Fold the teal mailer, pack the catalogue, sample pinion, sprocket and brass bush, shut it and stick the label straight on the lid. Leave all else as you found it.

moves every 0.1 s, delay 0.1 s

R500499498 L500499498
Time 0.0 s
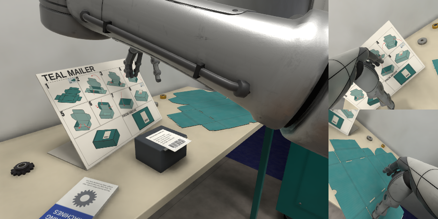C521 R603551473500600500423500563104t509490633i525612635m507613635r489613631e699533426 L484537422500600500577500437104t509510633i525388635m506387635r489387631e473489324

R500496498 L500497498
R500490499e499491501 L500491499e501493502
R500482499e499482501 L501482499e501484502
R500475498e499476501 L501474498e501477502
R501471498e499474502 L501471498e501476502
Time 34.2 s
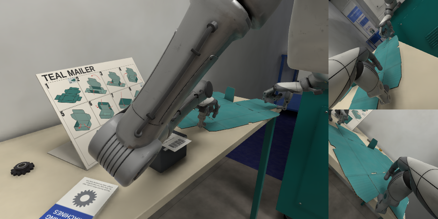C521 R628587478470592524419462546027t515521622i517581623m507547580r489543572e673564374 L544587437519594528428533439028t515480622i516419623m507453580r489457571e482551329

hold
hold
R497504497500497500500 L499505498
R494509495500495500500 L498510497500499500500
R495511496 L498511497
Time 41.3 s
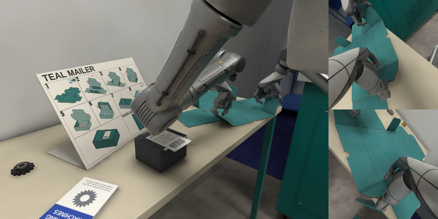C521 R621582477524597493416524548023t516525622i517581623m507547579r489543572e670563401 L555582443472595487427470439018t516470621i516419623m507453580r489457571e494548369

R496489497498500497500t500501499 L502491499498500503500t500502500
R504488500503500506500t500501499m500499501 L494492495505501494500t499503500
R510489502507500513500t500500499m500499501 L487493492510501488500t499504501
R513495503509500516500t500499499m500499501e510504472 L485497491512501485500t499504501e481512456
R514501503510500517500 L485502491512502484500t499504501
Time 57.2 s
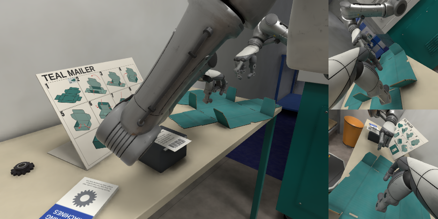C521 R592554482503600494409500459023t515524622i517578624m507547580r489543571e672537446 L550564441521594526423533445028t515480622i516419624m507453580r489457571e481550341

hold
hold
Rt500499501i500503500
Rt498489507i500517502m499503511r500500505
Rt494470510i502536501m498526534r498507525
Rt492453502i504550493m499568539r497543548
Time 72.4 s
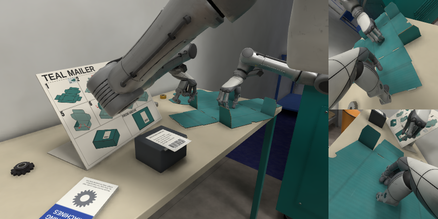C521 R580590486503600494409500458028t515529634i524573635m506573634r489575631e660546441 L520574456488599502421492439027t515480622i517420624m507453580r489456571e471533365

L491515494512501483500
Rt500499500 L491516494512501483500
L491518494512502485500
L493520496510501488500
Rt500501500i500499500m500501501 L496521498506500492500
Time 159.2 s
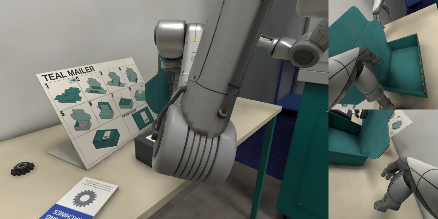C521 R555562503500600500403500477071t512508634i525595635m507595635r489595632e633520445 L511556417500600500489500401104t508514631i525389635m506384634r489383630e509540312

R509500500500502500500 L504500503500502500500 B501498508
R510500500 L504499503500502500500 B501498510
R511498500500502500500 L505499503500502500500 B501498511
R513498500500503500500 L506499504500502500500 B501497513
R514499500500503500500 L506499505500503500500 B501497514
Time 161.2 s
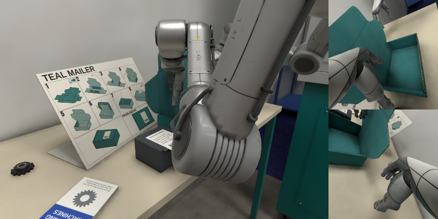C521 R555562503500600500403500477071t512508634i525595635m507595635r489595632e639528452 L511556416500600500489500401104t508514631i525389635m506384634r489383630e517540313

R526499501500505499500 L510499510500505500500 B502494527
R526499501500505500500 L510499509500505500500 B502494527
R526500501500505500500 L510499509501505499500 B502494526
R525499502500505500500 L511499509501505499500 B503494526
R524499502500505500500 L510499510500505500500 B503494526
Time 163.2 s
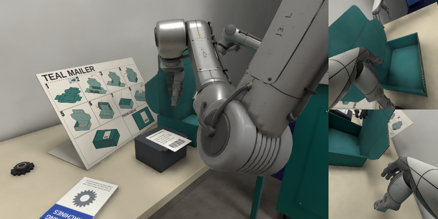C521 R554562502500600500403500476071t512508634i525595635m507595635r489595632e644532460 L510556416500600500490500401104t508514631i524388635m506384634r489383630e528539314

R511498500500502500500 L505499503 B501497512
R510499500500502500500 L504500503500502500500 B501497511
R509499500500502500500 L504499503 B501498509
R508499499 L503499502501502500500 B501498507
R506499499500501500500 L503499501 B501499506
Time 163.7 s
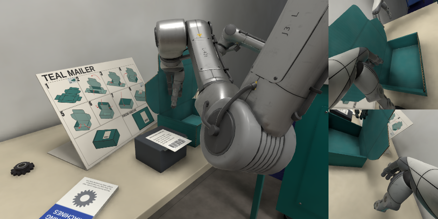C521 R553562502500600500403500475071t512508634i525595635m507595635r489595632e644531461 L510556416500600500490500400104t508514631i524388635m506384634r489383630e529539314

R504499499 B500499505
R502499499 L501499500
R502499499e497502498
hold
L501500499
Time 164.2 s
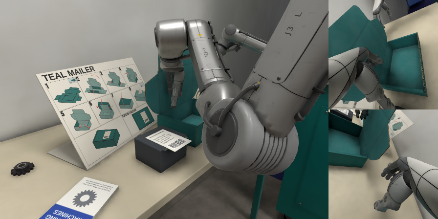C521 R554562502500600500403500475071t512508634i525595635m507595635r489595632e644531461 L510556415500600500490500400104t508514631i524388635m506384634r489383630e530539314

hold
hold
hold
R480499512500493500500 L490499474500490500500t500502499i500495497m500498499r500498499
R459500525500486500500 L479500449500480500500i500494497m500499499r500499499
R447500530500483500500e442483545 L472501436500476500500t500504498i501489495m500497498r500497498
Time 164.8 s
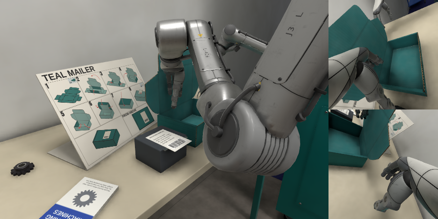C521 R551562504500600500404500472071t512508634i525595635m507595635r489595632e642531463 L509556413500600500495500400104t508514631i524387635m506383633r489383629e531539312

R445501527501484500500e439482537 L470502437500475500500t500501500i501493497m500499500r500500499
R444502519501487501500e438482528 L469503438500474500500t500503498i501493496m500497498r500497498
R442504510501489501500e439483518 L467504439499474500500t500499500i500495497m500499500r500499500e528500469
R442506497501493501500 L464507442499474500500t500503498i500494496m500497498r500497498
R442508488501497501500 L459511446499473501500i500494496r500498499
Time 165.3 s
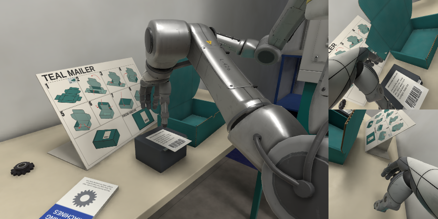C521 R523564516500600499415500448071t512508634i525595635m507595635r489595632e611522481 L493557382500600501538501408104t508517629i525383633m506380631r489380627e545540290

R442509483 L454515450500472501500i500495497
R442510480500500502500 L452517454500472501500i500495496
R442510479 L451518456499472501500
R447510480 L450518457499472501500
R466505486 L450518456499472502500i500500499
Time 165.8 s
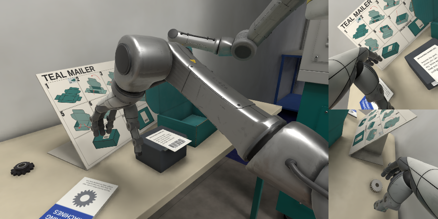C521 R493569508499600498416498445071t512508634i525595635m507595635r489595632e585517478 L470565357501600501577500436104t508519628i524379630m506378630r489378626e552540286

L454517459500474502500
L472510474500483502500
R502499499 L490503489
hold
hold
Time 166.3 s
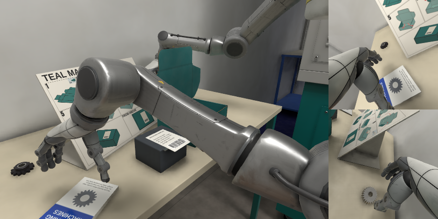C521 R484571505499600499416498445071t512508634i525595635m507595635r489595632e577515476 L452572342500600501594501466104t508519628i524378629m506378630r489378626e550541290

L499518499
L498535497t500499501i500501501m500501501r500501500
L498540497t500496501i500501500m500502500
L499534497t500499501m500502501r500502501
L500527498t500498501i500501501m500501500r500502502
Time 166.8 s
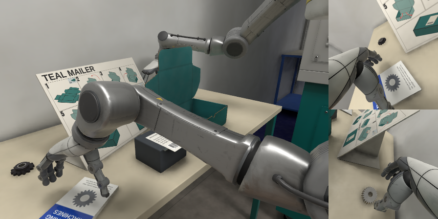C521 R484571505498600499416498445071t512508634i525595635m507595635r489595632e577515476 L451582341499600501594501466104t508518628i524379630m506379631r489378626e552542291

L501522499t500496501i500502501m500502500
L501512500t500499501i500499500m500501501r500500501
L501504500t500500501i501502501m500501501r500501500
Lt499497501i500501501m500500501
L501499499t500499500i500500501r500503501
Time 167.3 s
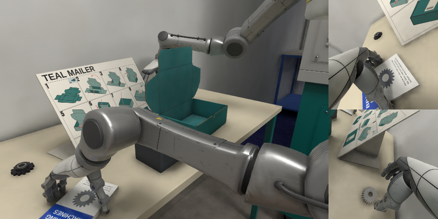C521 R484571505498600499416498445071t512508634i525595635m507595635r489595632e577515476 L451592341499600501594501466104t508516630i525380630m506381631r489380628e554542292

Lt500496502i500503502m500504503r500504502
Lt500499500i500501500m500501500r500503502
Lt500492502i500506501m500503500
Lt500484503i500508502m500506500
Lt500483503i500509503m500506501
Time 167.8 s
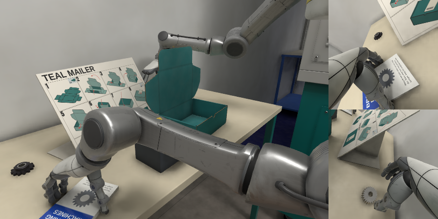C521 R484571505498600499416498445071t512508634i525595635m507595635r489595632e577515476 L451592341499600501594502466104t509513631i525384632m506382632r489384630e554542292

L500500500500500500500t500484503r500504501
Lt499489503i500505502m500504502r500506501
Lt499500501i500500501m500500502r500506501
Lt499503500i500499500m500499501
Lt499497501i500502501m500499501
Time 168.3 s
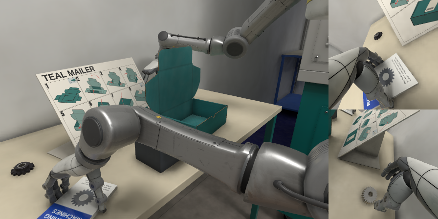C521 R484571505498600499416498445071t512508634i525595635m507595635r489595632e577515476 L451591341499600500594501466102t509507633i525389634m506388634r489389631e553542292

Lt499489502i499506501m500501500
Lt500488503i500505502m500502501r500503501
Lt499489502r500504501
Lt499486502i500506502m500504501
Lt499486502
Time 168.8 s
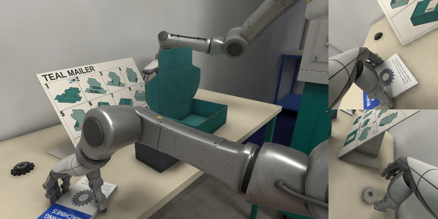C521 R484571505498600499416498445071t512508634i525595635m507595635r489595632e577515476 L451591341498600501594502466102t509507634i525389635m506388635r489389631e553542292

Lt500481503i499511503m500509501
Lt500481503i499511503
Lt500481503
Lt500481503m500507501
Lt500481502
Lt500481502i500511502
Lt500481502
Lt500481502
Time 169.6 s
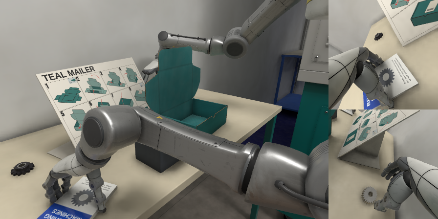C521 R484571505498600499416498445071t512508634i525595635m507595635r489595632e577515476 L451591341498600501594502466101t509507634i525390635m506390635r489390631e553542292

Lt499481503
Lt499481503r500504501
L502501499t499481503
L502500499t499481503
Lt499481503r500503501
L501499499t499481502i499510502
L501498499t499480502
L501495499t499481502
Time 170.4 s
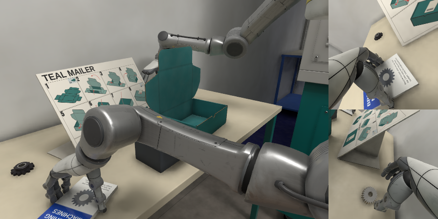C521 R484571505498600499416498445071t512508634i525595635m507595635r489595632e577515476 L451591341499600501594501466101t509507634i525390635m506390635r489390632e554542292

L501490499t499481502
L501477499t499481503r500502500
L501460500t499480502m500506500
L506450505500501500500t499480502
L515450514500502500500t499480502r500503501
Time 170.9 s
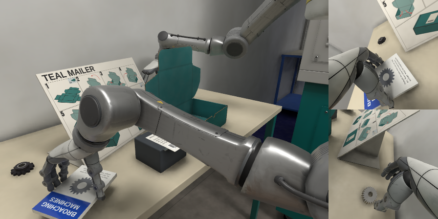C521 R484571505499600499416498445071t512508634i525595635m507595635r489595632e577515476 L452579341499600501594502466101t509507634i525390635m506390635r489390631e553542291

L527459526499504499500t499481503
L537473537499506499500t499481503
L544485545500507499500t499481503i500510503r500502500e508504510
L548491547500507499500t499480503e508503507
L548494547500507499500t499481502e502501504
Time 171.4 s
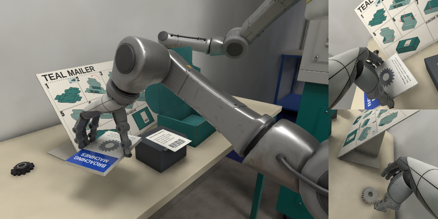C521 R484571505499600499416498445071t512508634i525595635m507595635r489595632e577515476 L468564358499600500591501458101t509506634i525390635m506390635r489390632e555543295

L547495549500507499500t499481502r500503501e500501509
L545497550500506499500t499481502e494501511
L543499552501505499500t499481502e487501512
L541501553501505500500t499481502e480500514
L540502554501504500500t499481502r500502500e475499519
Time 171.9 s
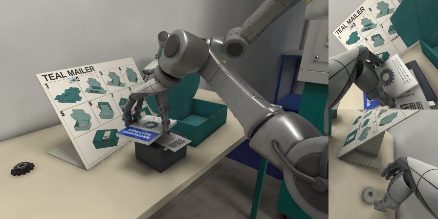C521 R484571505498600499416498445071t512508634i525595635m507595635r489595632e577515476 L491563383499600500586501449101t509506634i525390636m507390635r489390632e555544298

L540502553500504499500t499481502e472497524
L541502553501504499500t499481502e468495528
L540502553501504500500t499481502r500503501e466493532
L539503552501504500500t499481502i499510502e480496539
L538503550501504499500t499481503e498498544
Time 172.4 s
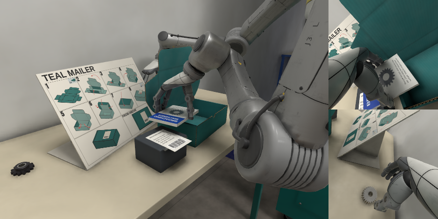C521 R484571505498600499416498445071t512508634i525595635m507595635r489595632e577515476 L511565411498600500583502444101t509506634i525390636m507390635r489390631e541542311

L537504549501504499500t499481503e509499544
L535504546501504500500t499480502r500502500e511497542
L533505545501505500500t499480502e508494540
L525505534t499480502e500493531
L512502517t499481503r500503501
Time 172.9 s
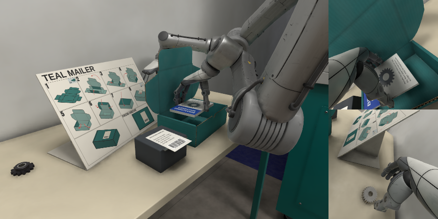C521 R484571505498600499416498445071t512508634i525595635m507595635r489595632e577515476 L528568436499600500579501438100t509506634i525390635m507390635r489390631e544541332

Lt499481503
Lt499481503
Lt499480502r500502500
Lt499480502
L501499499t499481502
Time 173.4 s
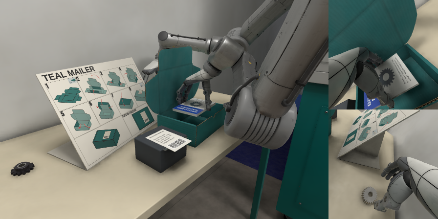C521 R484571505498600499416498445071t512508634i525595635m507595635r489595632e577515476 L530568438499600501578501438101t509506634i525390635m507390635r489390632e543540336

Lt499481502r500503501
Lt499481502
Lt499481502
Lt499481502
L500498499t499481503r500502500
L500501499t499481503
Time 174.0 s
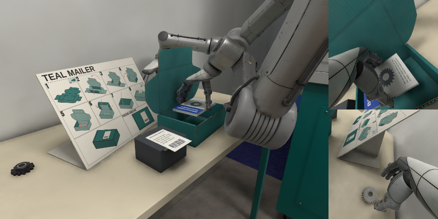C521 R484571505498600499416498445071t512508634i525595635m507595635r489595632e577515476 L530568438499600501578501438101t509506634i525390635m507390635r489390632e543540336

L501516499t499480503
L502533499t499480502i500509502r500503501
L502543499t499480502
L501544498t499481502e500501495
L500534498t499481502r500502500
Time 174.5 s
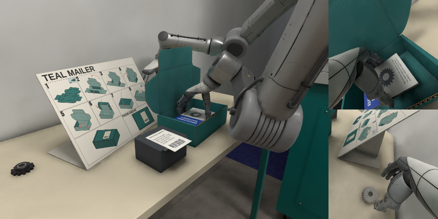C521 R484571505498600499416498445071t512508634i525595635m507595635r489595632e577515476 L531582438499600500578501438101t509506634i525390635m507389635r489390632e545540334

L500522498t499486502i499507502m500505501
L500510498t500495501i500502501m500502500r500501500
L500503498t500501500i500499500m500499500r500500501
Lr500499501
Lm500499500
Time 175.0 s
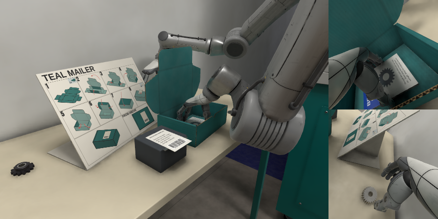C521 R484571505498600499416498445071t512508634i525595635m507595635r489595632e577515476 L530590438499600501578502438104t509508633i525388635m507388635r489389632e545541333

Lt500501500i500499500m500499500r500499500
Lt500502499i500497499m500497499r500497498
Lt500503499i500496498m500495498r500496498
Lt500503499i500496498m500495498r500498499
Li500498499m500497499
Lm500501501r500501500
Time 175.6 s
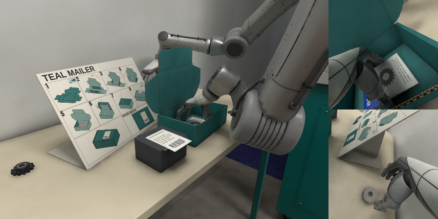C521 R484571505498600499416498445071t512508634i525595635m507595635r489595632e577515476 L530590438499600501578501438104t509511632i525387635m507383633r489385630e545541333

L501499499r500501500
Lt500499500i500497498
Li500496498
Li500496497
Li501496497
Li501494496
R501501498 L500496499t500502499i501488493m500499499r500499499
R501517497 L500482499i500495497r500498499
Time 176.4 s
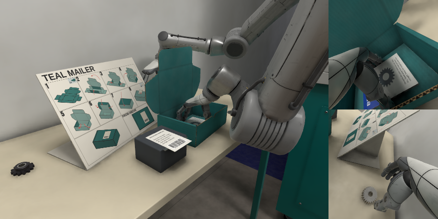C521 R484571505498600499416498445071t512508634i525595635m507595635r489595632e577515476 L530590438499600501578501438104t509511632i526384633m507384634r489386631e545541333

R501533495t500501500i500499500m500499500r500499500 L500466499t500502499i499501500
R500537495 L501453499i499506503r500498500e495497507
R500531496t500502500i500498500m500498500 L499448497e492496509
R501525498t500502500m500499500r500497500 L492453486t500501500
R502520499t500510500i499494500m500497500r500494500 L484464473
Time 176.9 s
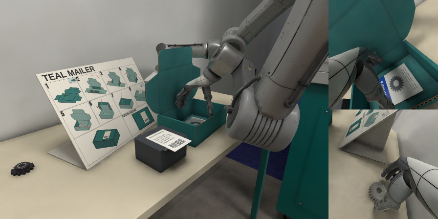C521 R484587504499600498416498445068t512509634i525593635m507593635r489594632e573514473 L530571438499600502578502438104t508513631i525384632m507383633r489383630e543540334

R501510498t500502500i500497500r500498500 L477477461
Rt501503500i500495500m500495500r500496500 L472487455t500499501m500501501r500501500e483501464
Rt501503500i500495500m500495500r500495500 L470493452t500497501m500501500e481500458
Rt501505500i500495500m500494500r500493500 L468494450t500490502i500504501m500503500r500504501e482498456
Rt501509500i500495500m500495500 L466495449t500496501i500501501m500503501e484495453
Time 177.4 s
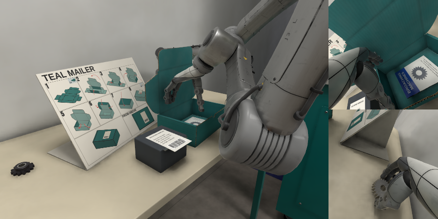C521 R484591504499600499416498445058t512513634i525586635m507588635r489587632e570513473 L517562417499600502578502438104t508512632i525384632m507384634r489384630e537541319

Rt501506500i500495500m500494500r500495500 L465496449499500500500t500498501i500504503m500504502r500504501e484492452
Rt501508500i500495500m500495500r500495500 L465496449i500506502r500503501e484489452
Rt500502500i500499500m500499500r500495500 L466497450t500498501i500505502m500504501r500506501e486487452
Rt501517497i499493499m500497499 L465496451t501494500i500505500m500505500r500506500e486484452
Rt503531493i499485497m500493498 L465497454t500497500i500505500m500505500e487482455
